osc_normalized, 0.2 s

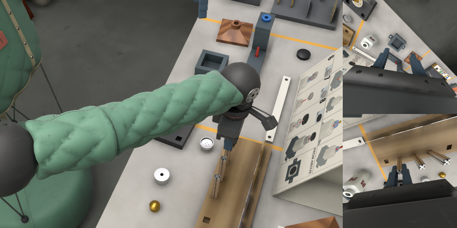R 808 -114 903, 0 0 -100, -3 -100 0, 13. L 643 185 1041, 0 0 -100, -44 90 0, 56. Camera 886 -811 1873, -19 59 -78, 95 31 0

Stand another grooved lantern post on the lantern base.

[-0.011, 0.002, 0.143, 0.000, 0.000, 0.000, 1.00, 0.000, 0.000, 0.000, 0.000, 0.000, 0.000, -0.02]
